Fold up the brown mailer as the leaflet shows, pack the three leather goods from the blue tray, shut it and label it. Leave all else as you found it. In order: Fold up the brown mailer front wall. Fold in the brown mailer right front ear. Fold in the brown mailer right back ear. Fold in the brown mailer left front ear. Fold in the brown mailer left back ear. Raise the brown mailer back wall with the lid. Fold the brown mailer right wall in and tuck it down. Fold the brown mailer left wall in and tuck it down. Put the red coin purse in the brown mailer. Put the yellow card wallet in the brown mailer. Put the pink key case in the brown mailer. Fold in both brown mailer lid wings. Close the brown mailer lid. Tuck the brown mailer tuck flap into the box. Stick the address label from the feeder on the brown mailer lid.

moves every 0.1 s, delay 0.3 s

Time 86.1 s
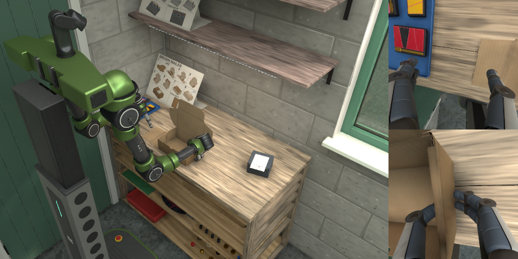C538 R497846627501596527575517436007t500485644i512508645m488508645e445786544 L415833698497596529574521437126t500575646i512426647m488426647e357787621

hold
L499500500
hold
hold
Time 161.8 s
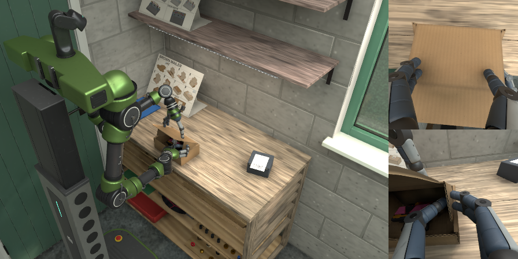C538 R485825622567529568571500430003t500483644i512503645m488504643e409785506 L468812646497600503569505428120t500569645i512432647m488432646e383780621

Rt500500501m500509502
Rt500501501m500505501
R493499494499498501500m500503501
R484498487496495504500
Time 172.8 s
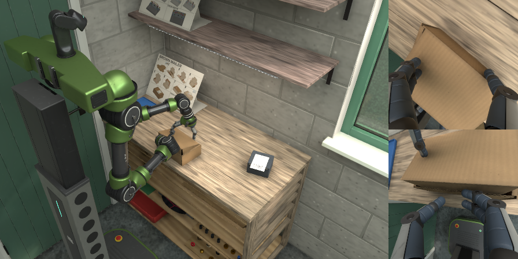C538 R459828628510580559580529447030t500476645i512524647m488523646e417788515 L480829656472595512592530475121t500570646i512432647m488431646e398770623

L495505499499499492500
L496505500499499492500t500499500
R499500500 L497505500m500502501
hold
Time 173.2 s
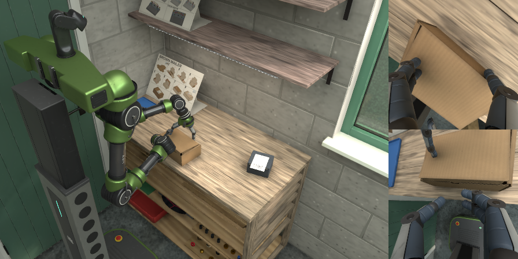C538 R454823623511580559580529447030t500476645i512523647m488523646e414787509 L479830656481598509595521476121t500570646i512432647m488431646e393774622

L498502500500500498500
hold
hold
R511495495500496493500t500496500i500504500m500504500 L499490501t500504500i500496500m500499502
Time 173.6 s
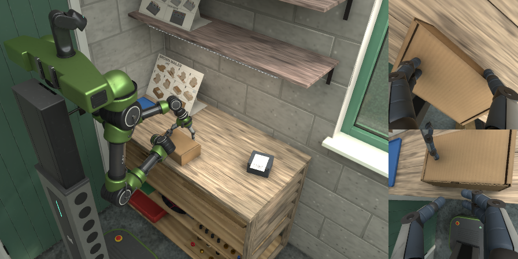C538 R454823623511580559580529447030t500476645i512523647m488523646e414787509 L479832656487599508596515477120t500569646i512432647m488432646e389776622

R523490490500493486500t500495500i500505500m500505500 L501479503t500505500i500494500m500497502
R533487486500490481500 L501470505499501498500t500505500i500495500m500496501
R535486484499489479500 L500470506499504498500i500499500m500497500
R535486484499489479500 L494478508498508497500m500499499
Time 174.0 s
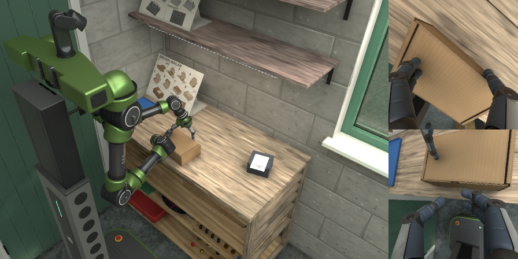C538 R454823622511580559581528448031t500475646i512524647m488524646e413787509 L478831656487599508596514477121t500569646i512431647m488432647e389777622

R535486484499489478500 L489486510496513495500
R535487484499490479500 L484493512495516494500
R536487483499490479500 L482495513494518493500
R538489482499490479500 L481496513494519493500
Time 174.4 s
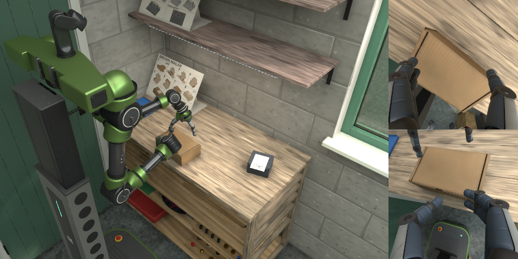C538 R467818617522576561591507459040t500471646i512528647m488528646e412787512 L479822658490599507596512473126t500575645i512427647m488427647e389776623

R541492480499490479500 L482496513494519493500
R546495478499490479500 L482497513494519493500
R549499475499490480500 L482497513494519493500
R553502472499490480500 L483497512495517494500
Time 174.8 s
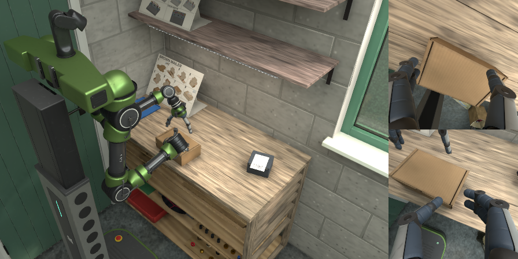C538 R480814612532569564594483471040t500471646i512528647m488528646e413788517 L473820662499600502588502453126t500575645i512427647m488427647e385777626

R556505470499490480500 L485497511495515495500
R559507469499491480500 L489498508496511496500
R560508468498491480500 L492498505497508497500
R560508468498491480500
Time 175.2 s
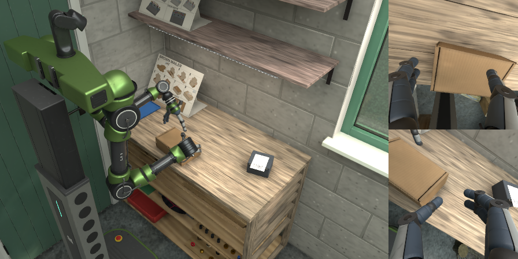C538 R497813604540561568590461483040t500471646i512528647m488528646e416789522 L468819667507600494575491435126t500575645i512427647m488427647e382778630

R560508468499491481500
R560508468499491481500
R560508467499491481500
R560508468499490480500
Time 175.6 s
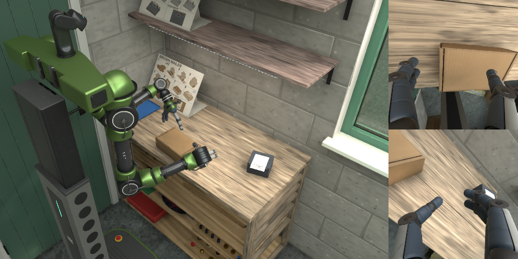C538 R518816593545552573580440493040t500471646i512528647m488528646e425790527 L465818669510599490567486427126t500575645i512427647m488427647e381777633

R559508468499490480500
R559508468499491480500
R558508470499491481500
R554510476498491480500
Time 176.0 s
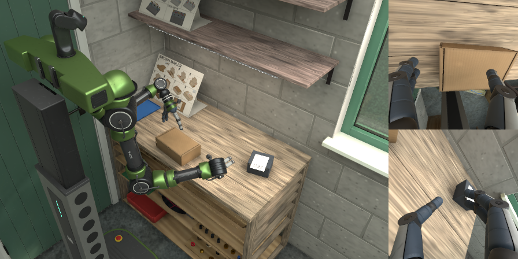C538 R539818582547542578565424502040t500471646i512528647m488528646e439789529 L465818669510599490567486427126t500575645i512427647m488427647e381777633

R548512484498491480500
R538516498498490480500
R529519510499490480500
R520521520499491481500
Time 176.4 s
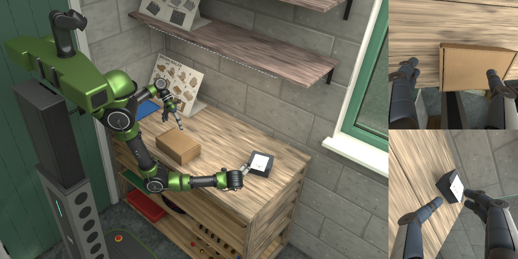C538 R559822572545531583544411509040t500471646i512528647m488528646e455785528 L465818669510599490567486427126t500575645i512427647m488427647e381777633

R513520524499492482500
R508515521499494487500
R504509514499496491500
R501505507
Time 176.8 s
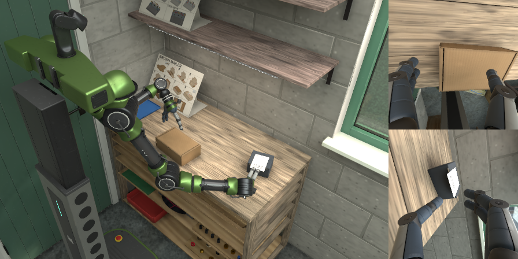C538 R572828573541522588521403514040t500471646i512528647m488528646e467780527 L465818669510599490567486427126t500575645i512427647m488427647e381777633

hold
hold
hold
hold
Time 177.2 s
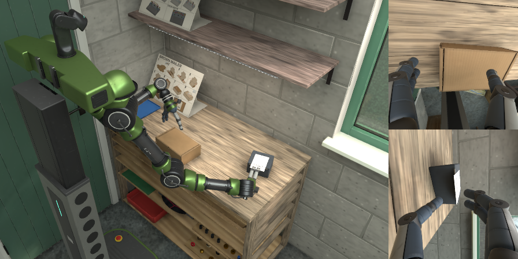C538 R574833579538518591507402516040t500471646i512528647m488528646e471778529 L465818669510599490567486427126t500575645i512427647m488427647e381777633

hold
R498498500 L498500501
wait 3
R501498507t500504500i500495500m500496500
R504498514t500505500m500495500
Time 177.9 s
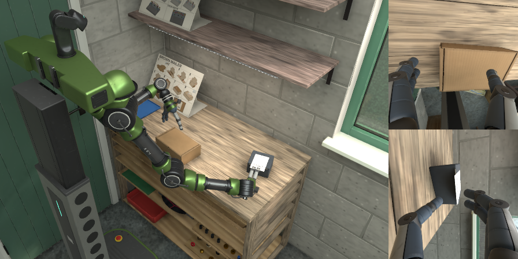C538 R574833579538518591507402516040t500471646i512528647m488528646e471778529 L465818669510599490567486427126t500575645i512427647m488427647e381777633

R506497519
R507498520t500507498i500495499m500495499
R507498520500501499500t500501500i500499500m500499500
R506498518
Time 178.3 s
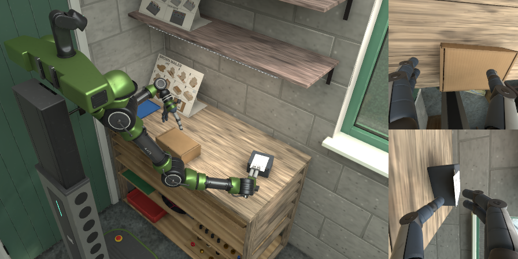C538 R575832582538518591507402516033t500475646i512524647m488525646e472778530 L465818669510599490567486427126t500575645i512427647m488427647e381777633

R503498513
hold
hold
hold
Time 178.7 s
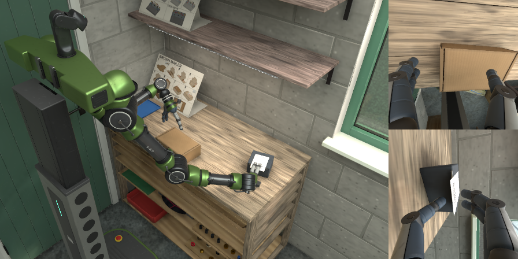C538 R578832588539517590507402516029t500477645i512522647m488523646e476776533 L465818669510599490567486427126t500575645i512427647m488427647e381777633

Rt500504500i500496500m500496500
Rt500505500i500495500
Rt500505500i500495500m500496500
Rt500505500i500495500m500496500
Rt500505500i500495500m500496500
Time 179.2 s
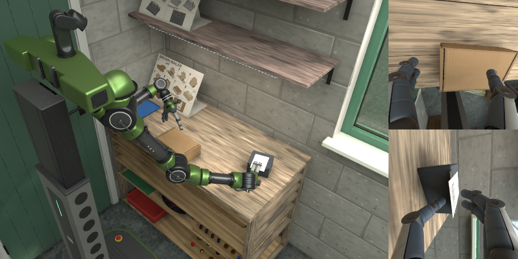C538 R578832589539517590506402516026t500478645i512521647m488522646e476775533 L465818669510599490567486427126t500575645i512427647m488427647e381777633

Rt500505500i500495500m500496500
Rt500505500i500495500m500496500
Rt500505500i500495500m500496500
Rt500505500i500495500m500496500
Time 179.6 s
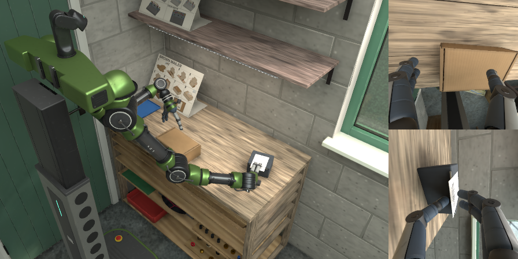C538 R578832589539517590506402516015t500484645i512515647m488517646e476775533 L465818669510599490567486427126t500575645i512427647m488427647e381777633

Rt500505500i500495500m500495500
Rt500505500i500495500m500495500
Rt500504500i500495500m500495500
Ri500499500m500495500
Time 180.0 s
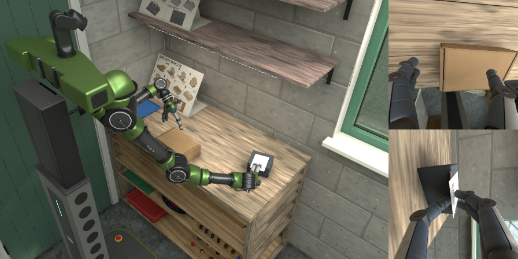C538 R578832589539517590506402516004t500490646i512510647m488513646e476775533 L465818669510599490567486427126t500575645i512427647m488427647e381777633

R497493497m500495500
R496488494t500504498i500496498m500499499
R494480490t500507496i500493497m500497498
R493473487t500511494i500492496m500496497
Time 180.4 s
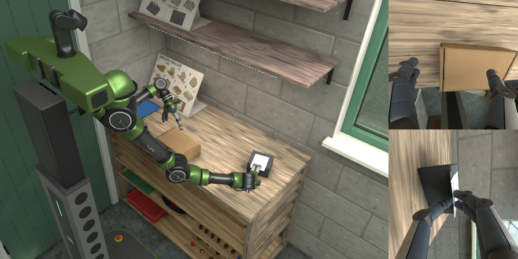C538 R578832589539517590506402516000t500492646i512508648m488508647e476775533 L465818669510599490567486427126t500575645i512427647m488427647e381777633

R492467485t500509496i500492497m500494497
R493466486501500500500
R494476491m500493497
R497487496
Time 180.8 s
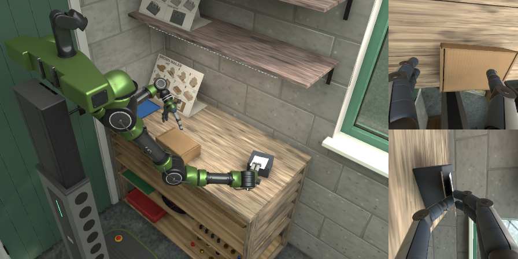C538 R577825586539518590506402516000t500494645i512507646m488508646e472778532 L465818669510599490567486427126t500575645i512427647m488427647e381777633

hold
hold
hold
R477493508500503500500 Lt500496500i500504500m500504500
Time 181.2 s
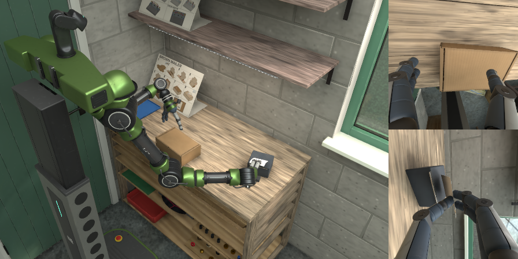C538 R575818583539517590507401516000t500494645i512506647m488508646e469780530 L465818669510599490567486427126t500575645i512427647m488427647e381777633

R455487516499507500500 Lt500488500i500512500m500512500
R437482522499510500500 Lt500488500i500512500m500512500
R432480524500511500500 Lt500489500i500511500m500511500
R432481524500510500500 Lt500489500i500511500m500511500
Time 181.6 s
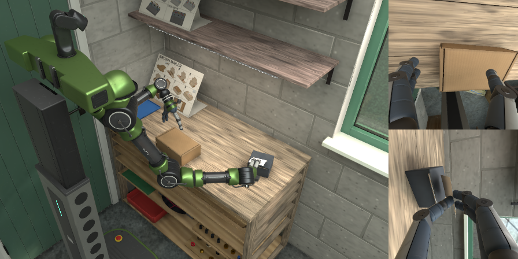C538 R575817583540517590507401516000t500494645i512506647m488508646e467780530 L465818669510599490567486427126t500574646i512428647m488428647e381777633

R434484523500510500500 Lt500489500i500511500m500511500
R435486523500510500500 Lt500489500i500511500m500511500
R435487523499510501500 Lt500489500i500511500m500511500
R434488524499510501500 Lt500489500i500511500m500511500
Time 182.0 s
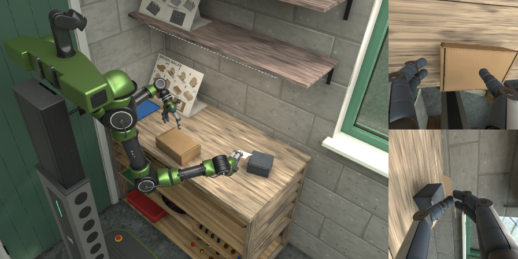C538 R550811593552519583510402516000t500494645i512506647m488508646e441788531 L464818669510599490567486427096t500558646i512444647m488445647e381777633

R434488524499510501500 Lt500489500i500512500m500511500
R435490524499510501500 Lt500489500i500512500m500512500
R436491525499509502500 Lt500489500i500512500m500512500
R438494527499508502500 Lt500488500i500512500m500512500
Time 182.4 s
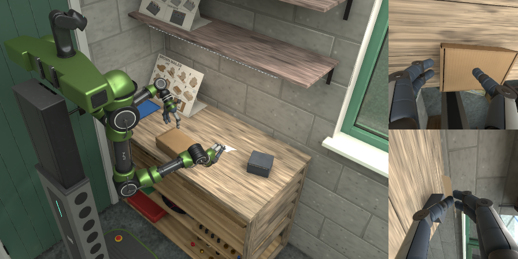C538 R528807601562521576513402517000t500494645i512506647m488508646e420789525 L465818669510599490567486427070t500544646i512457647m488457647e381777633

R440498530499506502500 Lt500488500i500511500m500511500
R442503533499504501500 Lt500491498i500507499m500507499
R443506535499502501500 Lt500497500i500503500m500503500
R443509538499501501500 Lt500492498i500506499m500506499
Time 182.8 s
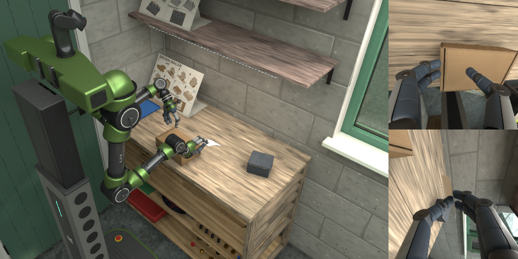C538 R506804610570524568517403517000t500494645i512506647m488508646e412787514 L465818669510599490567486427043t500531646i512471647m488471647e381777633

R444511539499500502500 Lt500484495i500513497m500513497
R445513539 Lt500496499i500503499m500503499
R449514536 Lt500504502i500497501m500498501
R461515528 Lt500509503m500494502
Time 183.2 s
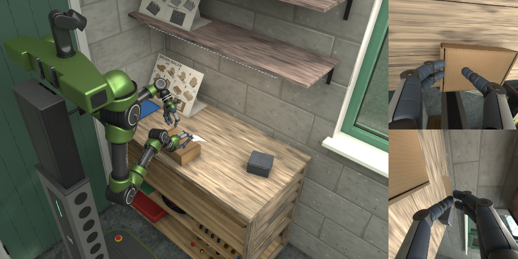C538 R490806621572525565518403518000t500494645i512506647m488508646e418787509 L465818669510599490567486427032t500525645i512476647m488476647e382777633

R474516518
R487518508
R494519502499500501500 L502500496501500500500m500499500
R496518497498500503500 L515503482503500502500
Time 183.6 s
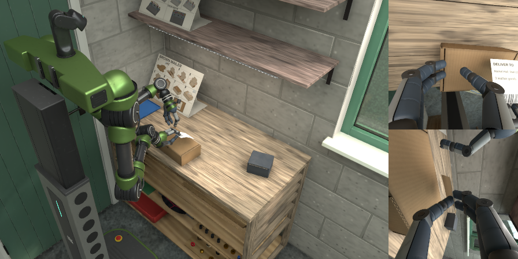C538 R471812634571527565519404518000t500494645i512506647m488508646e425789515 L465818669510599490567486427027t500522645i512478647m488478647e382777633

R495515495496500504500 L530507465505500505500
R494513494495499506500 L541509453507500506500
R494513493494499507500 L543511450507500506500
R495513494491500510500 L535513459506500505500
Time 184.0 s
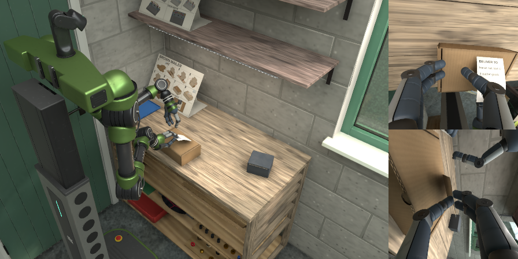C538 R469818636571529564521404519000t500494645i512506647m488508646e426789517 L467819666508599491567488427029t500524645i512477647m488477647e382777632

R495512496489500511500 L525516470504501504500
R497508498491500509500 L513519484
L504519493
R498501500 L500513499
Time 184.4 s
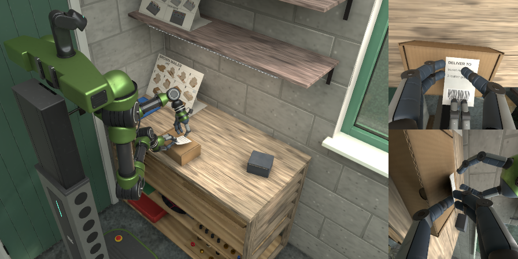C538 R467824633567540562530409527000t500494645i512506647m488508646e425789517 L481823651501600499568499427029t500524645i512477647m488477647e390775626

hold
L498505499
Lt500501501
hold
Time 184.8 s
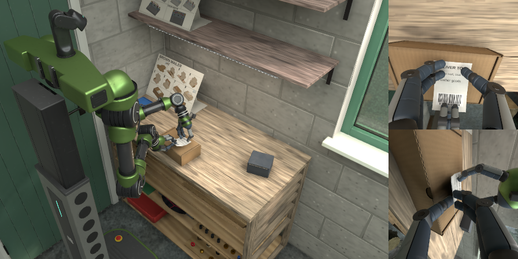C538 R466825633565548559535412533000t500494645i512507647m488507646e426789520 L483828649500600500567500426029t500523645i512477647m488477647e393773625

Rt500506497i500495498m500495498 Lt500502501
R499498500t500502499i500498499m500499499
R500497500t500499500i500501500m500501500 L498506500
R500496500t500498500i500502500m500502500 Lt500503501i500501500
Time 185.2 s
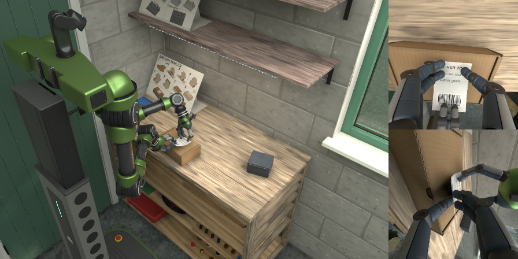C538 R466825633565548559535412533000t500494645i512507647m488507646e426789521 L483828649500600500567500426029t500523645i512477647m488477647e393773625

R500496500t500497500i500504500m500504500
R500496501t500496500i500505500m500505500 L498506500
R501497501t500490500i500509500m500509501 L498507499t500503501
Rt500489499m500506501
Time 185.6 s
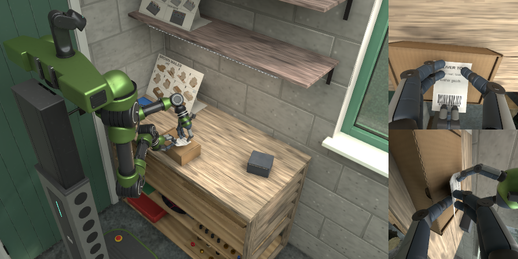C538 R466825633565548559535412533000t500492646i512508647m488509646e426789521 L483828649500600500567500426029t500523645i512477646m488477647e393773625

R500498500t500490499
Rt500494499 L498508500t500504501i500501501
hold
hold
